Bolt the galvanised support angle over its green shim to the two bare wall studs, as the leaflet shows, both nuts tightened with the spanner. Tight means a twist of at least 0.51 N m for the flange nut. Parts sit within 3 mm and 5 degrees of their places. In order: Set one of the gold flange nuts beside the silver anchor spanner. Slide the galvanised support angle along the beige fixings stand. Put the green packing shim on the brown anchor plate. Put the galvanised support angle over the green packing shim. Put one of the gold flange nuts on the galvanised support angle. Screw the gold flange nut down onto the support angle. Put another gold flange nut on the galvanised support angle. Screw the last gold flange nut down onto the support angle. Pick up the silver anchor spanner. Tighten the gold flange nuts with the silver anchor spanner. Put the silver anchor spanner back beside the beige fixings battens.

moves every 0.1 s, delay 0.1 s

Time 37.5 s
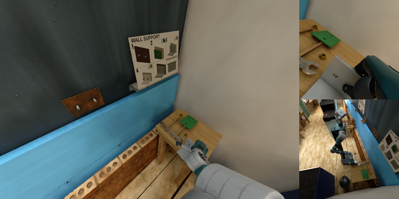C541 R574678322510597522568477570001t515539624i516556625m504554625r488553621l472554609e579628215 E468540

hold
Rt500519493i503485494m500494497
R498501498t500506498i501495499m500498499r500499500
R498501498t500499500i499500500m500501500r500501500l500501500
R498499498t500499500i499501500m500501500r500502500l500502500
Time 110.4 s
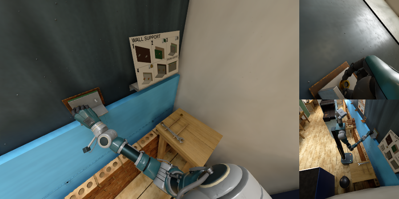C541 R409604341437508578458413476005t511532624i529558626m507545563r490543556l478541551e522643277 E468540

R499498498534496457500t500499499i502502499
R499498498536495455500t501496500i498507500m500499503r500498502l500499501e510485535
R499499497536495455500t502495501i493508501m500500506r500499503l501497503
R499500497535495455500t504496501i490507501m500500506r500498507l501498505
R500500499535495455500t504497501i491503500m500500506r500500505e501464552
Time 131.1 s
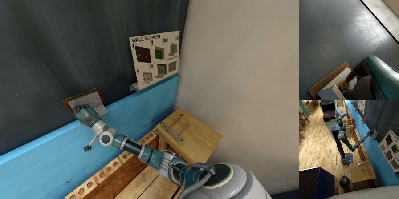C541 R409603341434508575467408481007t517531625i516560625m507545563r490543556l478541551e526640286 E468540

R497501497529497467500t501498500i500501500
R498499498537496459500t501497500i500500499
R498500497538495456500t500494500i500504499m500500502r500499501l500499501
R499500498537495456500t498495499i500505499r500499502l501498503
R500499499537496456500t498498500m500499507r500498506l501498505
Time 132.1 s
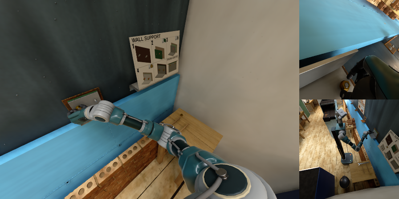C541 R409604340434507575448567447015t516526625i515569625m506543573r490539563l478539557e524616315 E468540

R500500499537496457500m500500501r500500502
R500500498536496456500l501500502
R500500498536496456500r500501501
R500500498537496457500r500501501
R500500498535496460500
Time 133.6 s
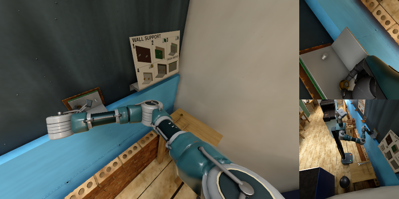C541 R409604341434509575534592519008t514529625i515562626m506543574r490540566l479539559e504590323 E468540

R500500499t501502499i501497499
R500500499498500503500t501511497i502488496m500500499r500500499l500500499
R499499498486502516500t503522494i504481492m500500497r500500497l500500497e512517498
R499499498473503531500t503528490i504475489
R500499498465504540500t504526490m500500497r500500497
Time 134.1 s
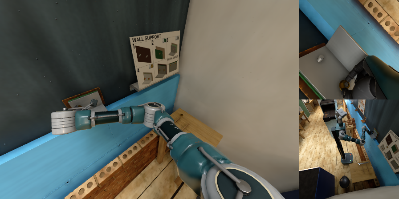C541 R409604341434509575519598505005t514531624i517560626m506543572r490540564l479539557e507593323 E468540

R500500498464504542500t505526490i503474488m500500497r500500497l501501498
R500500498464504542500t508525491m500500497l501501498
R500500498464504541500m500500497r500500497l501501498e528544478
R499499497464504541500t509526490i505475489m500500497r500501497l500500498
R499499498464505542500
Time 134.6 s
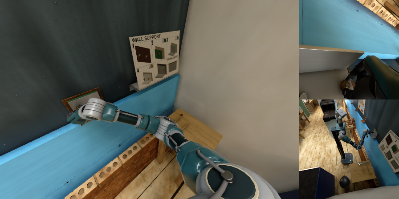C541 R409604341434509574446563444005t512531624i516559626m506543567r490540559l479540554e524617314 E468540

R500499498464505542500m500500497r500501497l500500498
R500500498464504542500e509540457
R500500498464504542500
R500501498464505542500m500501498r500501499l500501499
R500501498464505542500
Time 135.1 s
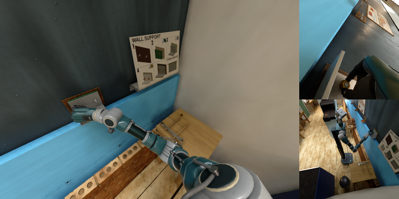C541 R409603341434509574426480436005t514531624i516559626m506544564r490541557l479540552e528633298 E468540

R499501498464505542500
R499501498464505541500m500501499r499502499l500501499
R499502498466505538500
R499502498478503525500e492503494
R499502498491502511500
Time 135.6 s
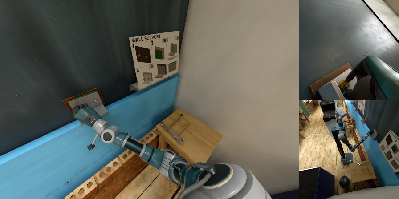C541 R409603341434509574463410478006t516531624i516559626m506545562r490543556l478542551e527640287 E468540

hold
hold
Rt502520493i504481492
R498501498503500496500t500507498i501493498
R497501497515498482500t500499500i499500500
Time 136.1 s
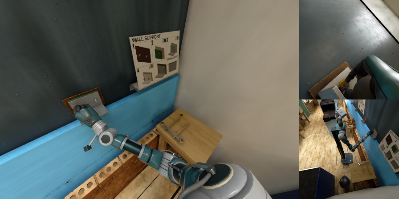C541 R409603342434508575468407481006t517531625i517559626m506545562r490543556l478542550e526640286 E468540

R497501497529496466500i499501500
R498501497537495458500t500498500i500501500
R498500497538495456500t500498500i500501500
R498500497538496456500t499495500i499504499m500500502r500499501l500499501e495486522
R499499498537496456500t498495500i499506499m500497504r500499502l501497503
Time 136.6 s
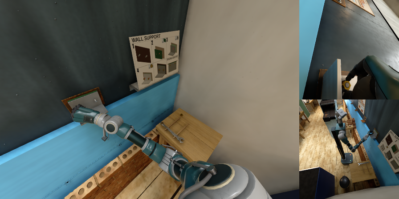C541 R408603341434508575429463441012t517527625i515563626m506545562r490543556l478542551e527638290 E468540

R500500499537496456500i499505499m500499505r500498506l500499504e498467545
R501500499537495457500t499500500i500502500m500499508r500499504l501498504
R500501498537495457500t500502500r500499506l501499505e488458542
R500500498537495456500m500500505r500499505
R499500497536496456500l500501503
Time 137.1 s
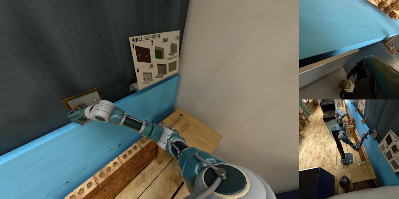C541 R408604341434507575443559444016t515525625i515569625m506543571r490541563l479539557e525622310 E468540

R500500499537496457500m500500502l500500502
R500500498537496457500r500500501e469459517
R500500499537496457500
R500500498536496457500
R500500499534497459500
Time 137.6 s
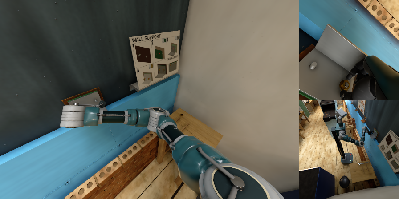C541 R409604341433507574511599500015t515526625i515568626m506543574r490540566l478539559e511600321 E468540

R500499498522498474500
R500500498509500489500
hold
R500500498
R499499498499500501500t500504500i500497500
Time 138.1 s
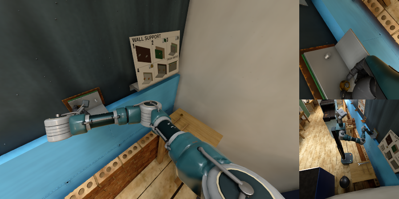C541 R409604341434508575541587526015t515526625i515568625m506543574r490540566l478539559e503590322 E468540

R498500497498502502500t499506500i500495500
R498500497497504503500t499506500i500494500
R499500497497504503500t500506500i501494500
Rt500500499i501494500
R500500499t500503499i500498499
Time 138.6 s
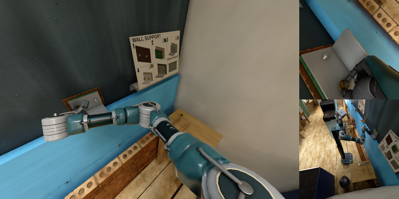C541 R409604341437509577538590521007t515531625i516562626m506543574r490540566l478539559e502591322 E468540

R500500499498500503500t501512496i501490496m500500499r500500499l501501499
R499499498486502518500t502523493i503482493m500500497r500500497l501501498
R500500498473503533500t503528490i504476490l501500497
R500500498466504542500m500500497r500500497l501500497e530538494
R500500499465505544500m500500497r500500497
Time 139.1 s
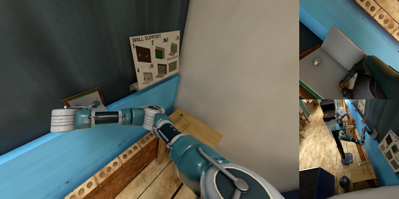C541 R409604341437509577509599496003t513533624i524559625m506543571r490540563l479539557e507596321 E468540

R501500499465505544500t509525490i493479490m500500497l500500498
R501500498465504544500t515523491i492480490m500500497r500500497l500500498
R500500497465504544500t511522492i492482492m500500497l500500498e528547471
R499499497466504545500i497478490m500500497r500501497l500501498
R498498497466505545500i502475489m500500497l500501498
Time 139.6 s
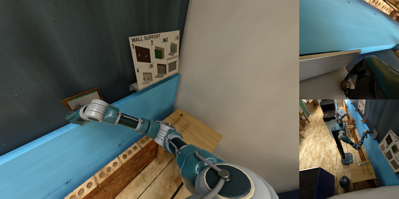C541 R408604341437510577440558444003t507534624i518559626m506543566r490540559l479539554e521618312 E468540

R499499498466505544500t508526490i501476489r500501498e509542454
R499499498466505544500e506535456
R500498498466505545500t509526490m500501499r500501499l500501499
R500496499466505545500
R501497499466505545500t508527490i504476489m500501499r500501499l500501499
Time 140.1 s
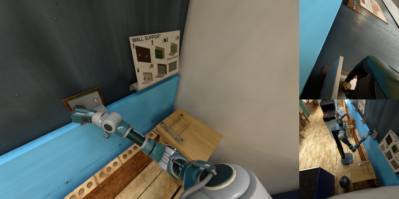C541 R408604341437510577429454447004t505532624i516557625m507544563r490542557l478541551e526639287 E468540

R501497500466506544500
R501499500468506541500t507527490i504477489r499501499e485507477
R501500500479504527500
hold
R502500501
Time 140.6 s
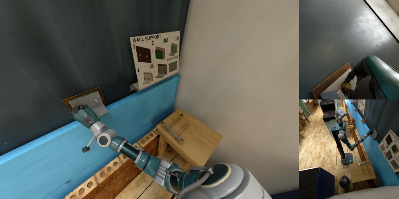C540 R408603341436509577466407483002t501534623i517557625m507545563r490543556l478542551e522642279 E468540

hold
Rt507519494i503482492
Rt502506499i501494498
R502500501504501496500t500499500i499500500
R501500501515499482500t500497500i499501500
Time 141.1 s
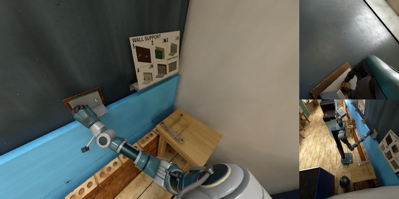C540 R408603341437509577466407483002t501535622i518558625m507545563r489543556l478542551e521642279 E468540

R501499501528497466500t500497500i499501500
R501499500535496456500t500497500i499502500
R500500499537495454500t503494501i499505500m500500502r500499501l500499501
R499500498537495454500t508494501i499508499m500498504r501497503
R500500499537495454500t510496502m500499507r500498506l501498505
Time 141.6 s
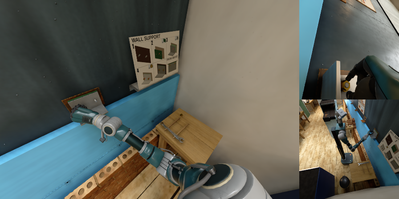C541 R408603341437508577426462444010t502529623i516563625m507544564r490542556l478541551e525640286 E468540

R500500499537496454500t509498501i499503500m500500504r500499504l501499504e500465550
R500500499536496454500t506500501m500500506r500500503
R500500498535496455500t504500500m500500502r500500502l501499503e486456544
R500499499535496455500m500500502r500500502
R500500498535495455500m500500502r500500502l501499503
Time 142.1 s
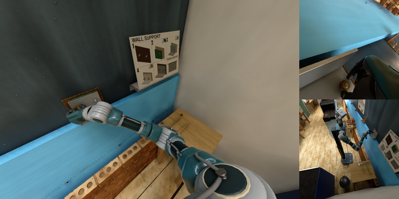C541 R408604341437507578445567450015t514526624i515568625m507543571r490540563l479539557e522617313 E468540

R500499499535496455500r500500502l500500502e470454524
R501500498535496455500m500500502r500500502
R500500498535496455500r500500502
R500500498535496455500
R500500499533497458500
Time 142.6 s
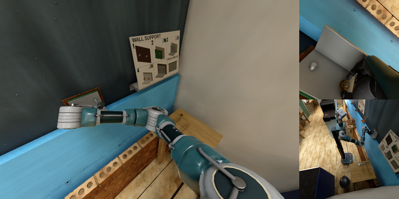C541 R409604341437507577519598506015t514526624i515568625m507543573r490540566l479539559e506595322 E468540

R500499499521498473500m499501501
R500500498508500489500
R500500498
hold
R499500498498500502500t501502500i500498500
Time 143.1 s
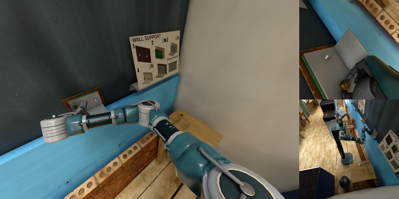C541 R409604341438508578542588524015t514526624i515568625m506544574r490540566l479539559e501589322 E468540

R499501498490501512500t501505500i500495500
R500501498482502522500
R501500499477503528500t500504500i500495500
R501499499478502528500t500499500i500495500e522526497
R501499499485499519500i500495500
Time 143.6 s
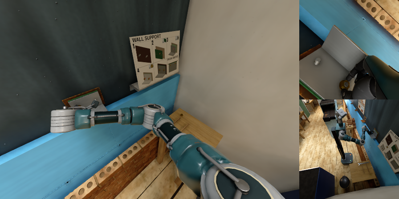C541 R409604341438509578513599499009t515529625i515563625m506544574r490540566l479539559e506595322 E468540

R500500499493496508500i500495500
R499499498499496502500t501510498i501492497m500500499r500500499
R499499498498499503500t502520494i503483493m500500497r500500497l500501498
R499499498486501516500t503527491i505476489l501500497
R500499498473503531500t502524491m500500497r500500497l501501497
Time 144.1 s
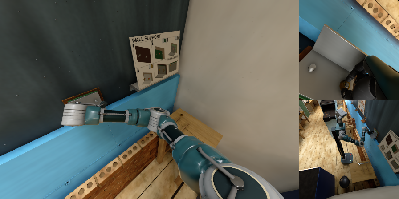C541 R409604341434509575498599487006t515531624i516559625m506544573r490540564l478539558e512600321 E468540

R500499498466504539500t503524491m500500497r500500497l501501498
R499499498465504541500t503524491m500500497r500500497l501501498e526543477
R499499498465504541500m500500497r500500497l500500498
R500499498465504541500
R500499498465504541500m500500497r500501497l500500498e513541462
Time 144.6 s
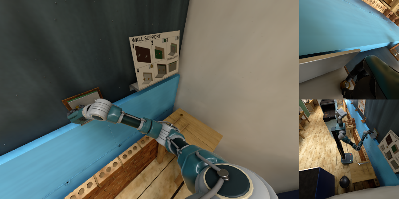C541 R408604341434509574435544437006t514531624i516559625m506545568r490540560l479540554e526622309 E468540

R500499498465504541500
R500499498465505541500
R500499498465505541500t505524491m500500497r500501498l500501498
R500499498465505541500
R500499498465505541500
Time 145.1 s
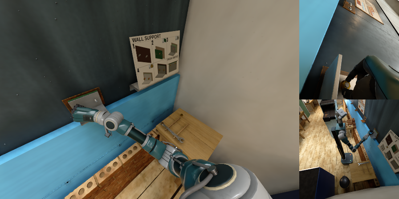C541 R408603341434509574432451445006t514531624i516559625m506545564r490541556l478541551e528638290 E468540

R500500499465505541500m500500498r499502499l500501500e501502495
R500500499467505538500
R500501499479503524500
R500501498492502510500
hold
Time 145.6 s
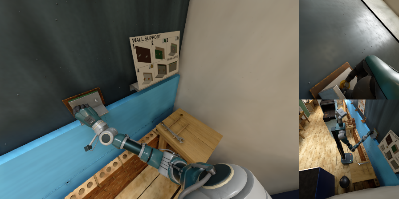C541 R409603342434508574467408481006t515531624i516559625m506545563r490543556l478542551e526639287 E468540

hold
Rt502519493i503483493
R499501498503500496500t501507498i501494498
R499501498515498482500t500499500i500501500
R499500498529496466500t500498500i500501500
R498499498537495458500t500498500i500501500e498500501
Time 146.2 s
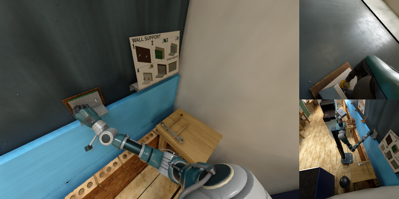C541 R409603342434508575455416469008t516530624i515562625m506545563r490543556l478542551e528639289 E468540

R498500497539495456500t500497500e494496508
R498501496539495456500t500495500i500503499m500500502r500499501l500499501e501482530
R500499499538496456500i500504500r500499502l500500503e506470547
R501499500537496456500t500498500m500499507r500498506l500499504
R500500499537496456500t500501500m500499504r500499504l501497504
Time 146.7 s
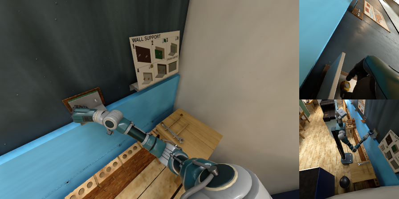C541 R408604341434508575425493434015t515525624i515565625m506545564r490542557l478541552e528633298 E468540

R499500498537495457500i500501500m500499507r500499506l501498505e487456542
R499500498537495457500m500500505r500499505
R500500498537496457500m500500505
R501500499537496456500l501500501
R500500498536496456500r500500501e467458516
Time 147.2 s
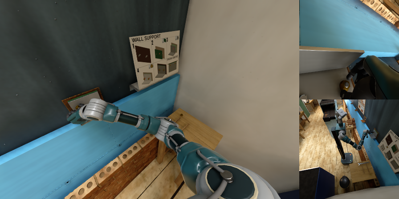C541 R408604341434507575460581457015t515526624i515568625m506543573r490540565l478539559e521611318 E468540

R500500498537496457500l500500501
R500500498537496457500m500500501
R500499498535497460500
R500499498522498474500
R499500498508500489500
